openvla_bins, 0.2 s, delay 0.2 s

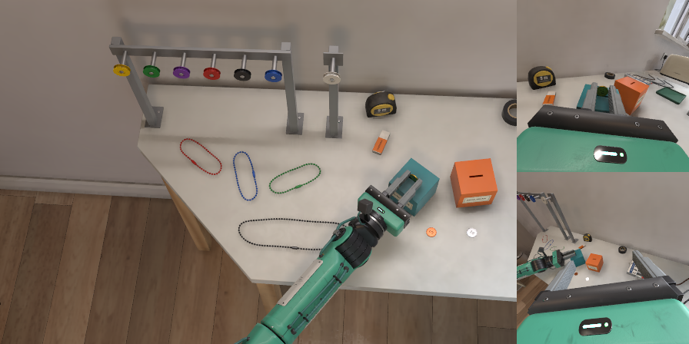R 631 51 1359, -37 -57 73, 87 -48 7, 110. L 338 19 1695, 68 -69 24, 73 59 -35, 22. Camera 1672, -9 -41 -91

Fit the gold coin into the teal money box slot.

128 128 128 128 128 128 255 128 129 129 128 128 128 0
